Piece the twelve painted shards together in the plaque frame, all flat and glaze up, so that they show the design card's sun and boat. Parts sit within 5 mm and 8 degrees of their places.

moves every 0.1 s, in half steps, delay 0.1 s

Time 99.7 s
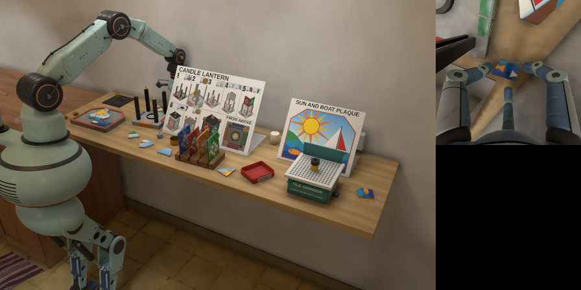C531 R449707686502600499553500585057t500463647i531518647m468518647e397594634

hold
hold
R500512500500508500500t500507500i493496500m507496500
R497524500500514500500t500512500i489494500m511494500
R498518501500516500500t500512500i489494500m511494500
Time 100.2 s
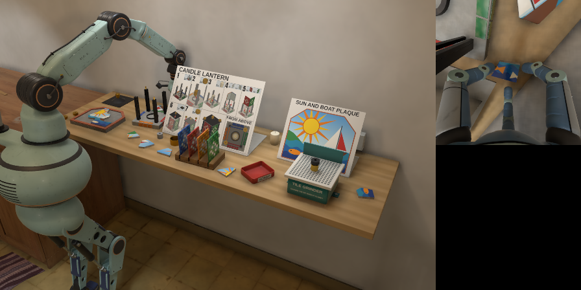C531 R449709685502600499556500583050t500467647i529517647m471516647e398595634

R500506500500516500500t500512500i489494500m511494500
Rt500502498i496498498m502499498
Rt500503497i494496496m504497496
R500506500i494496496m505497496
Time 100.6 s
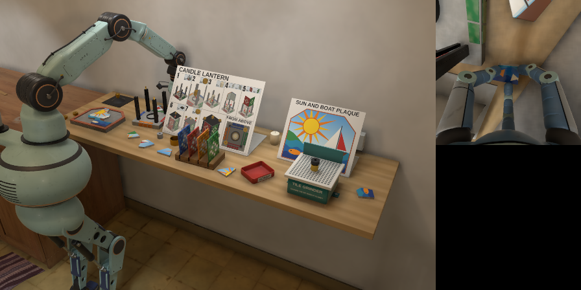C531 R449710686502600498563500578034t500476646i523514648m478513647e398596635

Rt500502499i492495496m506497497
R500502500500490500500t500503499m507496497
R500502500500480500500
R502502499500468500500
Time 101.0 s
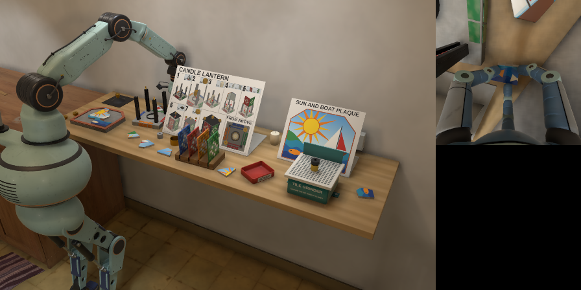C531 R449710686502600499559500581034t500475645i523513646m478512646e398597635

R502502499500460500500
R502502499500462500500
R502502499500472500500
R500502500500486500500
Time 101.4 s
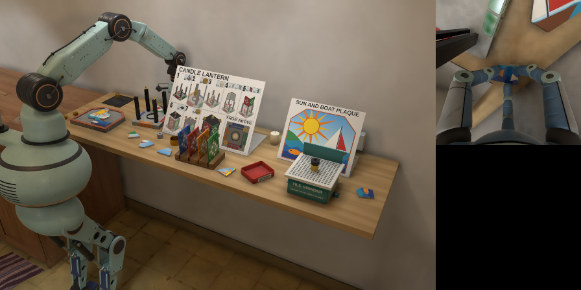C531 R449710686502600499537500593034t500475645i522513646m478512645e398596635

hold
R500502500500498500500
hold
hold
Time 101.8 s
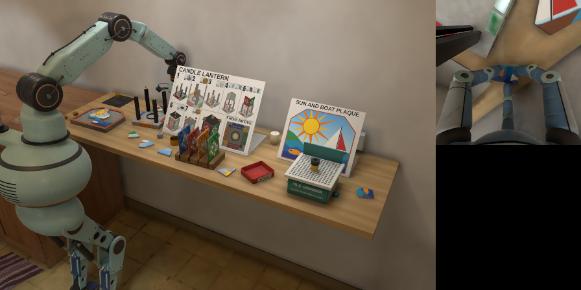C531 R449710686502600499533500594034t500475645i522513646m478511645e398596635

R502500499
R502498499
R500496500
R500490500
R499474498
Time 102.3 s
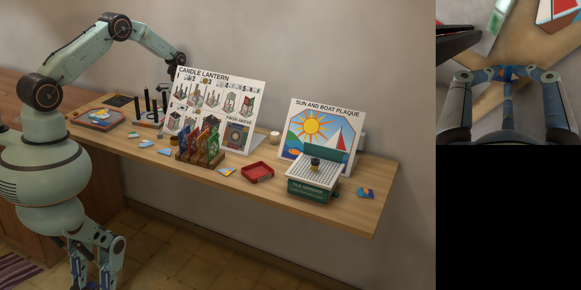C531 R449710686502600499533500594033t500474646i522513646m480511645e398596635

R499454498
R493426498
R483400496
R468386490
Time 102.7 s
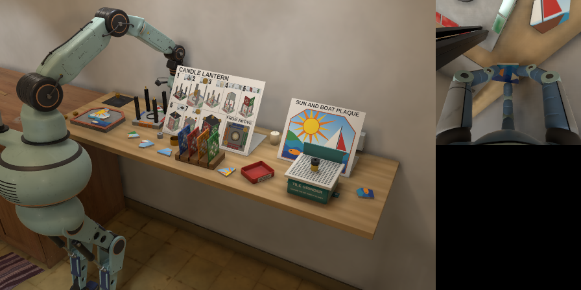C531 R448700685502600499533500594033t500474646i522513646m480511645e396590632

R452386485
R431398479498502501500
R412414474500510503500
R396438471501528504500
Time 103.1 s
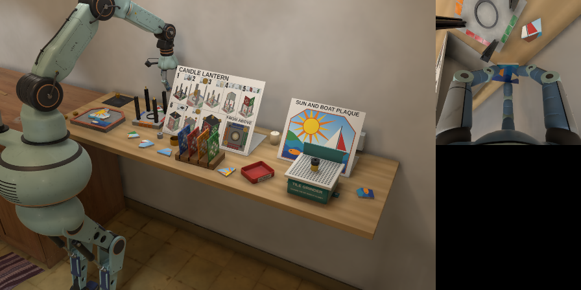C531 R438676683502600500534500594033t500474646i522513646m480511645e385572625

R385460467501548504500t500505499i494496498m505498499
R378480465500564503500
R374494464500576503500t500500502i502501503m498502503
R374500464500578503500t500499503i502501504m498501504
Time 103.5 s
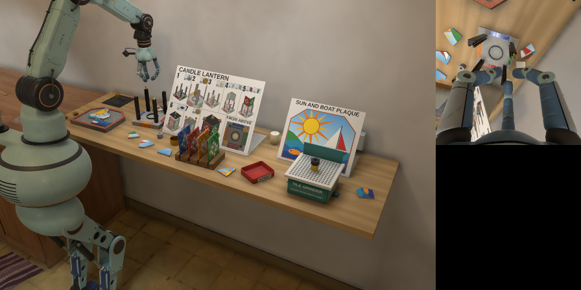C531 R414666676501600501562499578018t500480644i514508643m486508643e370558614

R393502471498568504500t500500502
R443502485500536503500t500500501i500500501m499500500
R486502496500510503500t500505498i494497497m506497497
Rt500501500i499499500m501500500
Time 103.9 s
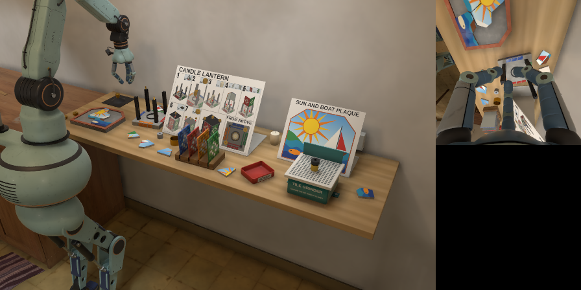C531 R393665671501600500590499544022t500480647i516509647m484509647e360551607

R500500500500500500500t500503499i496498498m504498499
R501504489t500499500i501500500m499500500
R507512471500498500500t500492501i508504501m492504501
R514524447498480501500t500484501i516509502m484509502
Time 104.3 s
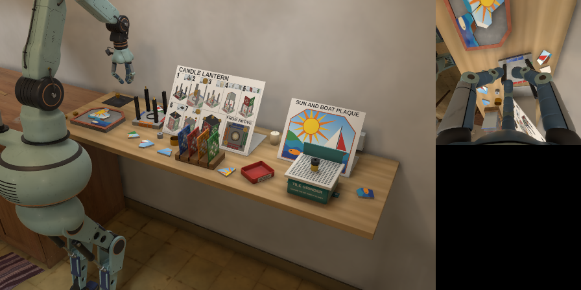C531 R393666670501600500590499543015t500482646i513507645m487508645e360551607

R519534425498454501500t500484500i516510501m484510501
R520544414500432500500t500490500
R520552408500414500500
R522560410499404498500
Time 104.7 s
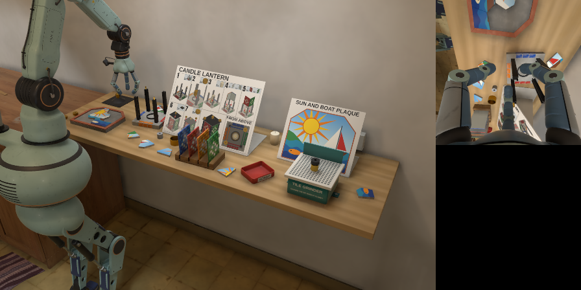C531 R396673655500600500573500568051t500465646i529517647m471517646e361549602

R521568415499402498500
R517578426499402498500i501500500
R514586439499404498500
R512586454499420498500
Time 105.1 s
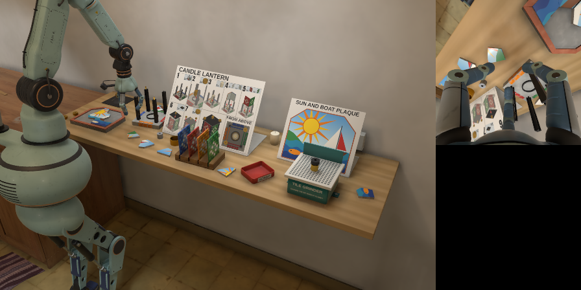C531 R400688637500600500510500600055t500464647i531518646m469518646e367551603

R507576471499446498500
R503562485499470498500
R502544493500488500500
R500524497
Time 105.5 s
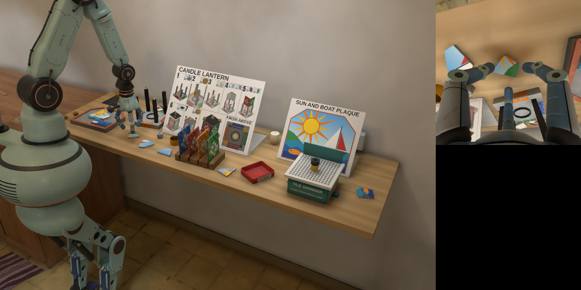C531 R402704629500600500466500594055t500464647i531518646m469518646e378559611

R500510500502500499500
hold
hold
hold
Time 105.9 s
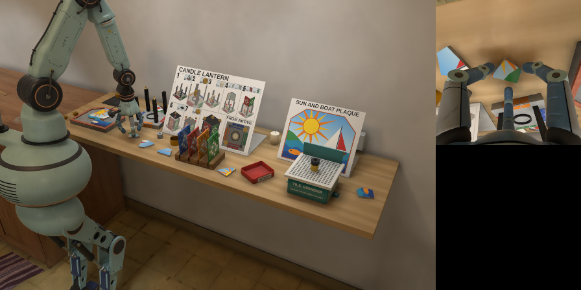C531 R402708629500600500465500594055t500464647i531518646m469518646e381561613

R498508501t500507500i494497500m506496500
R497514500t500512500i490494500m510494500
Rt500512500i490494500m510494500
Rt500513500i490494500m510494500
